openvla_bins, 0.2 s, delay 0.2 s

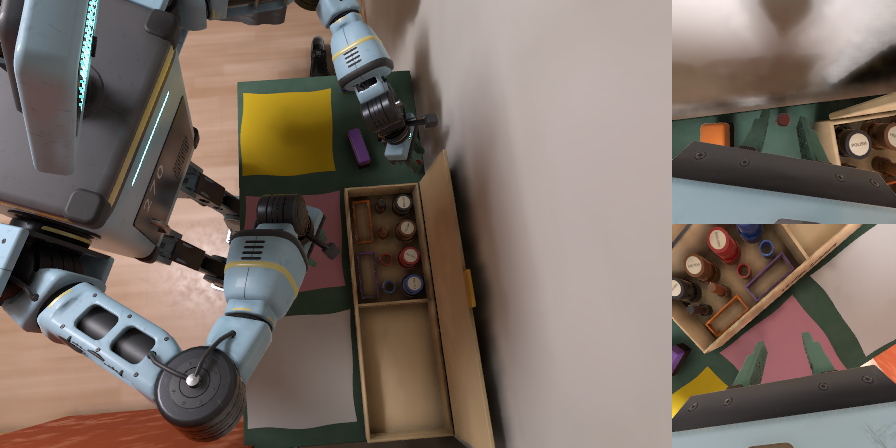R -43 56 904, 24 35 91, -37 90 -25, 50. L 207 -166 1055, 52 36 77, -25 93 -26, 38. Base. Camera 1039, 0 -27 -96

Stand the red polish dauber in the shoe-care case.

128 128 128 128 128 128 116 128 130 135 128 128 128 88 128 128 128
